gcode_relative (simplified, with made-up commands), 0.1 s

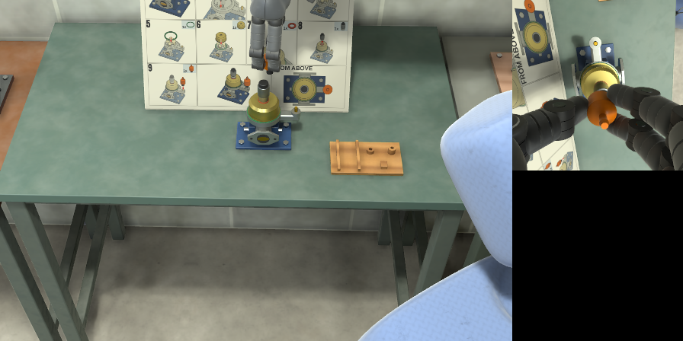R 771 66 212, -4 3 -100, -88 47 5, 14, tips 0 -19 176, 15 18 177, -15 18 178. Base. Camera -232 378 1070, 64 -18 -75, -28 -96 -1

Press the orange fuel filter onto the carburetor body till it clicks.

G91 G1 X-5.6 Y-15.2 Z-12.2 A-0.1 B0.0 C2.7 S0.4
